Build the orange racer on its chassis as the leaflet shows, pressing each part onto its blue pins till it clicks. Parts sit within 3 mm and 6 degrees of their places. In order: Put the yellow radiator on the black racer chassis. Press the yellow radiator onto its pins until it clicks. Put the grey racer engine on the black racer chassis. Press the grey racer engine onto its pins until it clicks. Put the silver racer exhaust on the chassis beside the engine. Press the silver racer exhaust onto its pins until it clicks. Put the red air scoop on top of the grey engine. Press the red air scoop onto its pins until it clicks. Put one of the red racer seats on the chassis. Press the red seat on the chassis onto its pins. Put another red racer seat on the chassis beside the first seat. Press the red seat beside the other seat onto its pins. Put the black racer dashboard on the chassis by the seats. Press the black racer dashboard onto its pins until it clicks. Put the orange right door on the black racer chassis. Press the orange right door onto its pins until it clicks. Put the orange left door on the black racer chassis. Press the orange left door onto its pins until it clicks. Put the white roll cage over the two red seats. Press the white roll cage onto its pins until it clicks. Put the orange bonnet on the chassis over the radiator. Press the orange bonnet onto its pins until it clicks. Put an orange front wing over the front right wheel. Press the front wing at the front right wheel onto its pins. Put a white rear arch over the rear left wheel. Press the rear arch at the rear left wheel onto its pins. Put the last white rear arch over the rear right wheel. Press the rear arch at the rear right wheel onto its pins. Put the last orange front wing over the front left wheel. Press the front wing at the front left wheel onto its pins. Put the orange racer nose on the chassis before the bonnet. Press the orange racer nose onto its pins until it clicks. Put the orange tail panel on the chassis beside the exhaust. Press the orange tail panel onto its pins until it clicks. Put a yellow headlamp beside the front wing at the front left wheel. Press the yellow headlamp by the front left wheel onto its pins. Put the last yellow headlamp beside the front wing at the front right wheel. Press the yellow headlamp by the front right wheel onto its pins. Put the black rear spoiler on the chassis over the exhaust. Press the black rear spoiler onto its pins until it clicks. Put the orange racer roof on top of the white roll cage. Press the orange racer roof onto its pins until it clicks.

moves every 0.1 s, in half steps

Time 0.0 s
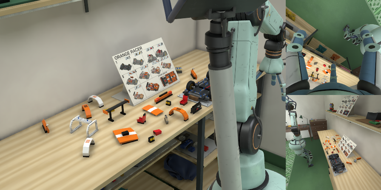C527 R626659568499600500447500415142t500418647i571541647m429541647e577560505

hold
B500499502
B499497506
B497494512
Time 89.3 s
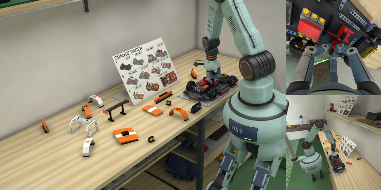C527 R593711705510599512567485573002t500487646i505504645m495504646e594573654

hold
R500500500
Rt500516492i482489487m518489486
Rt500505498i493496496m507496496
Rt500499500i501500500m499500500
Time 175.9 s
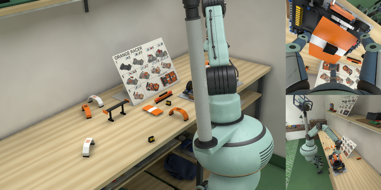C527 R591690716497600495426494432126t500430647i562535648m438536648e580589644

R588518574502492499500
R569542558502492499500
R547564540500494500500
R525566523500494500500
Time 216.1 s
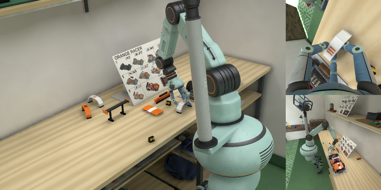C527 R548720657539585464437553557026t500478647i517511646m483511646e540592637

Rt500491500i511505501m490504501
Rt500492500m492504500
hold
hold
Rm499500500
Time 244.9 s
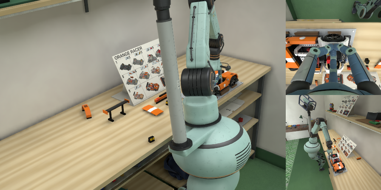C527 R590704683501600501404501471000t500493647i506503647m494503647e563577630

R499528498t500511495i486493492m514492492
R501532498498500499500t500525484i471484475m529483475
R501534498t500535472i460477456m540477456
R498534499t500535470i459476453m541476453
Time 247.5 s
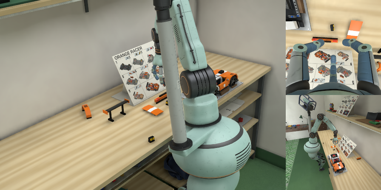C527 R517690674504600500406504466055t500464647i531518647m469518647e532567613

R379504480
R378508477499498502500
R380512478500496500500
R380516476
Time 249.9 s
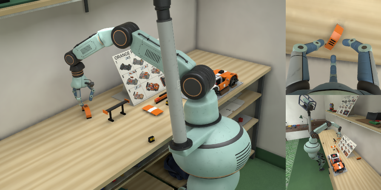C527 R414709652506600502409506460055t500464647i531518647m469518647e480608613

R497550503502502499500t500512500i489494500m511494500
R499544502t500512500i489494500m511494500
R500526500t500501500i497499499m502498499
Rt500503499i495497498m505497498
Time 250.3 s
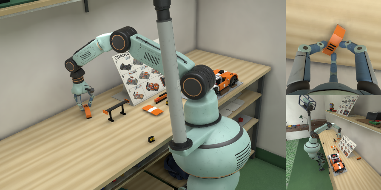C527 R414717652507600503408507461037t500472647i522514646m478513647e478614614

Rt500505498i497496498m503496498
Ri496497499m504497499
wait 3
Ri498497499
hold
R500498500
R500482500
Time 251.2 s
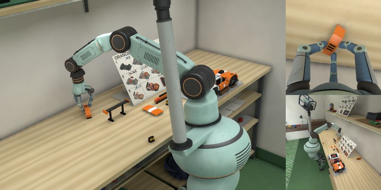C527 R414716652507600503408507461034t500473647i520513646m480513646e478614614

R500464500
R500456500
R500460500
R500476500
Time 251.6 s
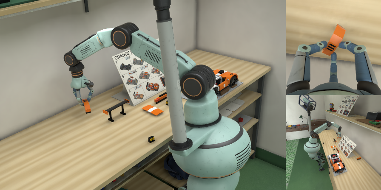C527 R414708653506600503408507461034t500473647i520513646m480513646e479609613

hold
hold
hold
B498499503
B494496509
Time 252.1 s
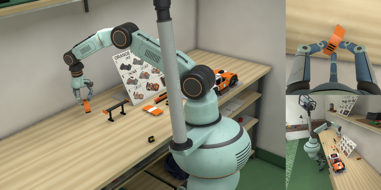C527 R413708652507600503409507460034t500473647i520513646m480513646e480609613

B490494517
B486491523
B482489530
B479486536
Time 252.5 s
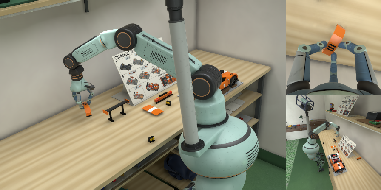C527 R416708639507600503412507453034t500473647i520513646m480513646e484609607

B475483542
B472481547
B469479553
B466477558
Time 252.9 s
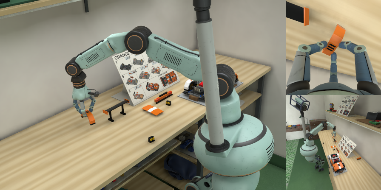C527 R423708617506600504420507440034t500473647i520513646m480513646e495609596

B463475563
B461473567
B459472570
B457470574
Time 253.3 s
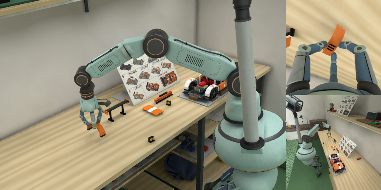C527 R438708588505600506434507425033t500473647i520513646m480513646e512609582

B455468577
B454467579
B453467581
B452466583
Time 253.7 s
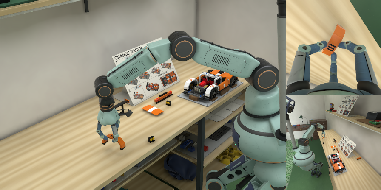C527 R464707559503600507455507411033t500473647i520513646m480513646e536609572

B452465584
B452465584
B452465584
B452466583
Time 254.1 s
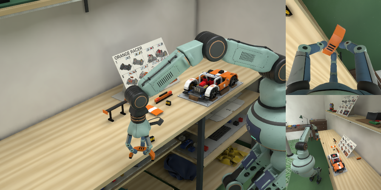C527 R492708538502600507476507403033t500473647i520513646m480513646e564609567

B453467580
B454468579
B456469576
B457470574
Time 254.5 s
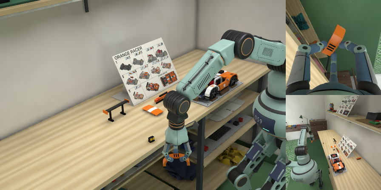C527 R532707523500600507503507400033t500473647i520513646m480513646e590609569

B459472570
B462473566
B464475562
B467478556
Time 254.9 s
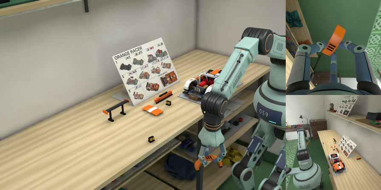C527 R563707519498600507522507403033t500473647i520513646m480513646e611609576

B470480551
B473482546
B476484541
B479487535
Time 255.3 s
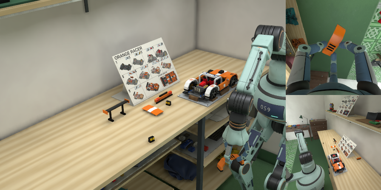C527 R584707520497600507535507407033t500473647i520513646m480513646e625609583

B483489528
B487492521
B491495515
B495497508
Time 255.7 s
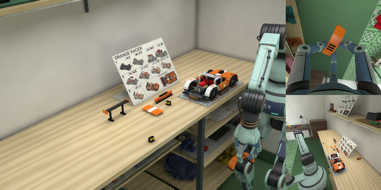C527 R593707521497600506541507409033t500473647i520513646m480513646e631609587

hold
hold
hold
hold
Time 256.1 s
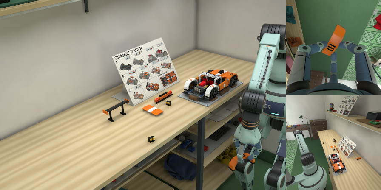C527 R593708521497600507541507409033t500473647i520513646m480513646e632609587

hold
R498478514500504500500
R495462532500508500500
R489466563498514499500
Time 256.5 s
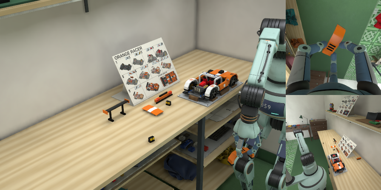C527 R593703526497600506537507407033t500473647i520513646m480513646e632604590

R486480589498520499500
R484484603499524502500
R484486612499528502500
R484486614500528500500
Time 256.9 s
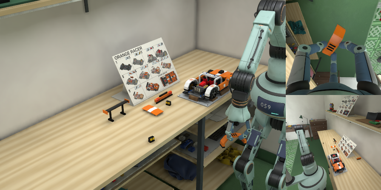C527 R589699549497600505518505402033t500473647i520513646m480513646e631588603

R482486611500526500500
R482486611500526500500
R482486611500528500500
R484486614500528500500
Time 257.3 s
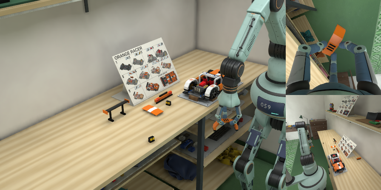C527 R585696574498600504498504400033t500473647i520513646m480513646e632577617

R484486614500528500500
R486486612500528500500
R488486611500528500500
R493486608500530500500
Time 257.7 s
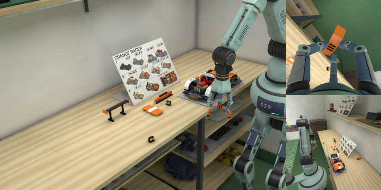C527 R582693598499600503476503403033t500473647i520513646m480513646e634569629

R497484609500532500500
R502482608500534500500
R506482607500536500500
R509482604501536498500
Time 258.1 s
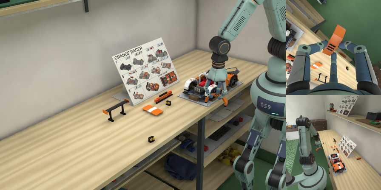C527 R583689622500600502452502413033t500473647i520513646m480513646e639563640

R511482605502538499500
R515482604502538501500
R516480602500538500500
R516480602501540498500
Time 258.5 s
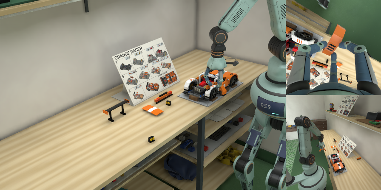C527 R586685645501600501428501430033t500473647i520513646m480513646e645559648

R514480601501540498500
R514480601501542498500
R514480599502542499500
R512478599502544499500
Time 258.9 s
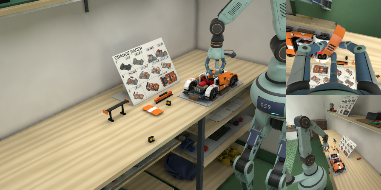C527 R590680667502600500410502457033t500473647i520513646m480513646e650557653

R511478596502544499500
R511478596501544498500
R511478598501546498500
R511478596503546497500
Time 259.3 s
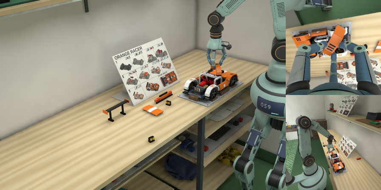C527 R593676689503600499401502490033t500473647i520513646m480513646e650557657

R510478592503542497500
R507482574502534499500
R504488553502526499500
R503494528501514498500
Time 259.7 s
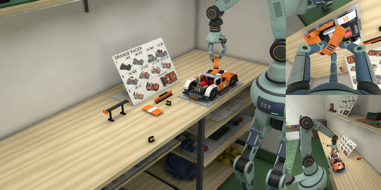C527 R594672703503600498401504513033t500473647i520513646m480513646e648557661

R500498508
hold
R498500499502500501500
hold
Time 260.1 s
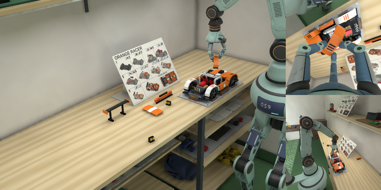C527 R594672704504600499401504514033t500473647i520513646m480513646e648557662

hold
R501512527501510498500
R503524557501522498500
R505536582501534498500
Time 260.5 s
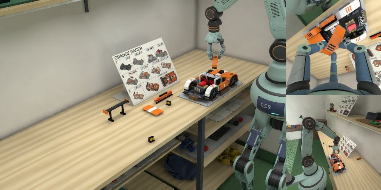C527 R595676712504600498403505525033t500473647i520513646m480513646e644559665

R507542597501540498500
R507546603501542498500
R507546605501542498500
R506546601502542499500
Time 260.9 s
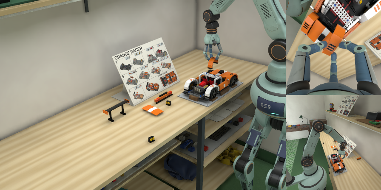C527 R596685732505600496414506551033t500473647i520513646m480513646e634565682

R506546591502538499500
R504548563502526499500
R501546535502514499500
R500528515
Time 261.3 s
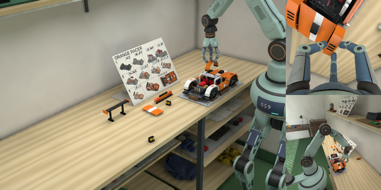C527 R597696746506600496427507568033t500473647i520513646m480513646e629572695

hold
hold
R501500498
hold
hold
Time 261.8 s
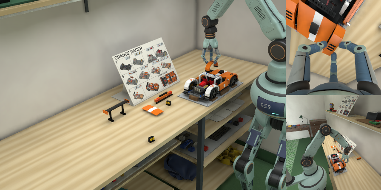C527 R597696746506600496427507568033t500473647i520513646m480513646e628573696

R496518499500502500500
R494538498
R494542498
R498536499499500502500
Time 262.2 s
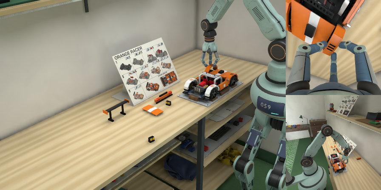C527 R596703746506600496427507568033t500473647i520513646m480513646e625576699

R500526500
R502516501
R500508500
hold
